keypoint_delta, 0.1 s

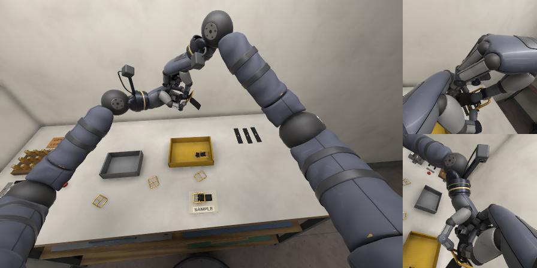R -78 280 458, -5 99 13, -97 -8 23, 19, tips 15 24 124, 15 71 126, 7 44 74, -10 39 64, -21 39 59. L -45 310 457, 94 33 -12, -12 0 -99, 21, tips 18 -22 107, 17 -70 108, 6 -45 63, -10 -43 56, -22 -42 51. Base. Head 0 46. Camera 620, 0 72 69, 100 0 0

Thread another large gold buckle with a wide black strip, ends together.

R500500500504500499496500501t500499500i499500499m500500500r500500501l500500501 L500500500502500515498500485t500492497i502510496m500500501r500500500l501501501 B500500500
